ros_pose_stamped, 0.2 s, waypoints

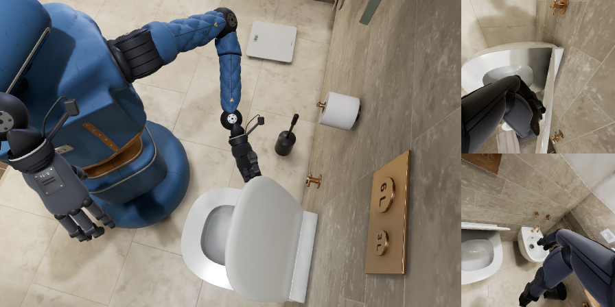R 431 29 589, 0 0 -100, 100 0 0, 96, tips 17 -13 122, 29 106 123, 6 107 125, -18 107 121. L 491 414 241, 97 -16 20, -20 4 98, 0, tips 23 -43 81, 23 -46 123, 6 -44 75, -13 -40 67. Camera 681 200 1168, -32 18 -93, 50 86 -1
right_pose: {position: {x: 0.4307, y: 0.0285, z: 0.5895}, orientation: {x: -0.707, y: -0.707, z: 0.002, w: 0.000}}
right_gripper: {position: 0.0960}
right_thumb: {thumb_x: 0.0168, thumb_y: -0.0127, thumb_z: 0.1219}
right_index: {index_x: 0.0291, index_y: 0.1059, index_z: 0.1235}
right_middle: {middle_x: 0.0056, middle_y: 0.1070, middle_z: 0.1246}
right_ring: {ring_x: -0.0180, ring_y: 0.1068, ring_z: 0.1211}
left_pose: {position: {x: 0.4909, y: 0.4137, z: 0.2409}, orientation: {x: 0.481, y: 0.410, z: 0.500, w: 0.591}}
left_gripper: {position: 0.0000}
left_thumb: {thumb_x: 0.0231, thumb_y: -0.0428, thumb_z: 0.0809}
left_index: {index_x: 0.0234, index_y: -0.0457, index_z: 0.1233}
left_middle: {middle_x: 0.0056, middle_y: -0.0438, middle_z: 0.0748}
left_ring: {ring_x: -0.0131, ring_y: -0.0403, ring_z: 0.0671}

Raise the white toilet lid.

right_pose: {position: {x: 0.4309, y: 0.0282, z: 0.5897}, orientation: {x: -0.707, y: -0.707, z: 0.001, w: 0.000}}
left_pose: {position: {x: 0.5194, y: 0.4435, z: 0.2709}, orientation: {x: 0.460, y: 0.450, z: 0.535, w: 0.547}}
left_thumb: {thumb_x: 0.0233, thumb_y: -0.0441, thumb_z: 0.0807}
left_index: {index_x: 0.0233, index_y: -0.0441, index_z: 0.1230}
left_middle: {middle_x: 0.0056, middle_y: -0.0436, middle_z: 0.0749}
left_ring: {ring_x: -0.0131, ring_y: -0.0403, ring_z: 0.0670}
